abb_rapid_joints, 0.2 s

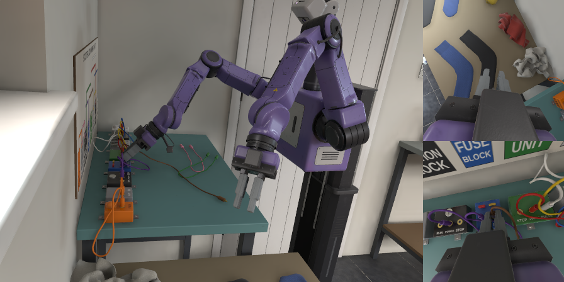R joints 116 22 44 93 -106 -52 109, 666 -132 884, 70 -5 -71, -7 -100 0, 10. L joints 162 -14 -27 124 16 -21 28, 465 445 993, 34 42 -84, 77 -64 -1, 20. Torso joints 686. Base. Camera 777 1058 1349, -32 -90 -31, -95 30 11
T_ROB_R: MoveAbsJ [116.3,21.8,44.2,93.2,-105.7,-52.2,109.0], vmax, fine, tool0;
T_ROB_R: g_MoveTo 10.3;
T_ROB_L: MoveAbsJ [162.3,-14.5,-27.2,123.6,15.9,-20.7,28.2], vmax, fine, tool0;
T_ROB_L: g_MoveTo 20.3;
Set_torso [685.8];
Set_base [0.0,0.0,0.0];

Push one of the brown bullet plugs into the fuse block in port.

T_ROB_R: MoveAbsJ [114.6,21.2,43.8,92.0,-106.8,-51.2,109.4], vmax, fine, tool0;
T_ROB_R: g_MoveTo 0.3;
T_ROB_L: MoveAbsJ [161.9,-14.5,-27.2,123.1,16.0,-20.9,28.4], vmax, fine, tool0;
